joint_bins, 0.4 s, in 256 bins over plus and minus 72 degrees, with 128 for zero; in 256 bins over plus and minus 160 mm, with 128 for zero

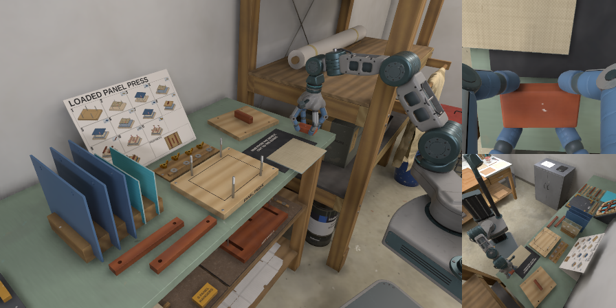R joints 31 -45 37 71 -1 72 37, 659 27 50, 0 0 -100, 92 -39 0, 62, tips 0 -40 156, 40 0 157, 0 40 157, -41 0 157. Torso joints 545. Base. Camera -163 943 666, 70 -46 -54, -54 -84 2

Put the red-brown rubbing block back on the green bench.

121 145 141 106 130 138 111 74 128 128 128 128 128 128 128 128 128 128 128 128 128 128 128 128
